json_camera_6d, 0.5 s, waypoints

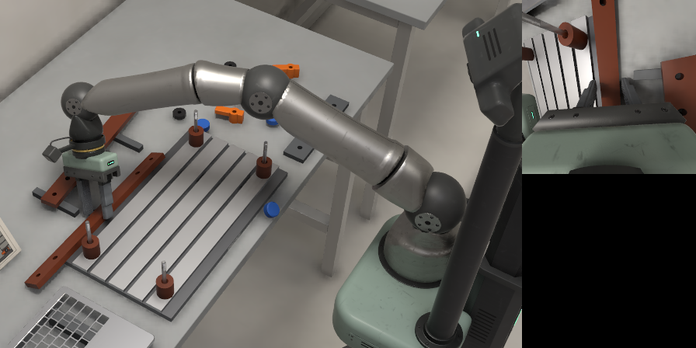R -327 72 1743, 8 94 32, -82 -12 56, 46. Base. Camera 1349, 5 -68 -73
{"arm": {"position": [-0.327, 0.072, 1.743], "rotation": [-0.567, 0.307, -0.764, -0.820, -0.121, 0.559], "gripper": 0.046}, "base": [0.000, 0.000, 0.000]}

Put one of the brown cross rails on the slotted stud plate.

{"arm": {"position": [-0.327, 0.074, 1.744], "rotation": [-0.567, 0.301, -0.767, -0.820, -0.117, 0.560], "gripper": 0.030}, "base": [0.000, 0.000, 0.000]}
